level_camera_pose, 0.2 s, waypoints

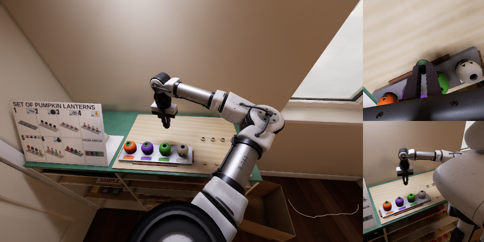R -76 438 446, 1 100 1, 96 -1 -30, 11. Base. Camera 1450, 0 68 73, 100 0 0
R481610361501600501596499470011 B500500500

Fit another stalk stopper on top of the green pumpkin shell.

R480608351501600500596499471006 B499500500
